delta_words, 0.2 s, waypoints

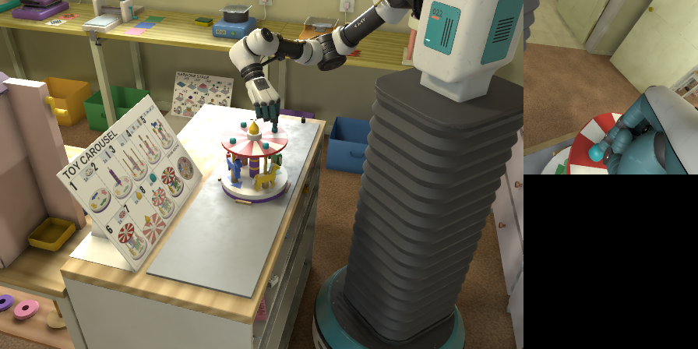R 36 655 1169, 16 98 -15, 38 -20 -90, 0, tips 21 44 80, 17 46 124, 6 43 74, -10 40 67, -22 38 60. Base. Camera 1652, 0 58 81, 100 0 0

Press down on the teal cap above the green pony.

R left 1 down 1 tipaway 0t500500500i499504501m500500500r500500500l500500500
